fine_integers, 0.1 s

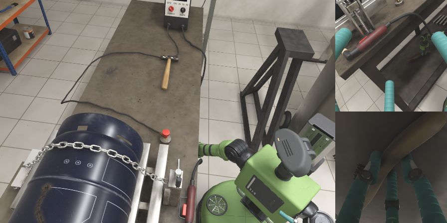R 304 -641 239, 22 -7 -97, -95 22 -23, 29. L 336 83 984, 9 -99 -7, -99 -9 8, 102. Camera 776 39 1765, -45 -50 -74, -78 62 6
30433,-64115,23923,-18677,23438,-2870,2905,33596,8250,98353,13632,-11498,11771,10200

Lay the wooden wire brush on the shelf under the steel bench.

30354,-64055,23223,-18664,23421,-2888,2026,33586,8266,98356,13629,-11499,11775,10200
